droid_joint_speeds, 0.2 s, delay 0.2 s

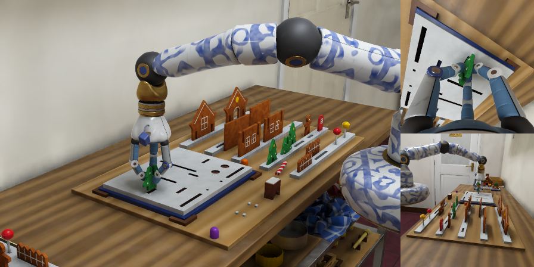R joints -31 67 -51 62 55 72 6, 657 109 848, 0 9 -100, 92 -40 -4, 2, tips 0 -13 145, 6 4 144, -6 4 144. Torso joints 514. Camera 314 1274 1397, 18 -92 -34, -98 -20 1

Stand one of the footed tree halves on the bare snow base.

[0.02, 0.03, 0.02, 0.00, 0.01, -0.03, -0.01, 0.97, 0.000, 0.000, 0.000, 0.000, 0.000, 0.000, 0.000, 0.000, 0.000, 0.000]
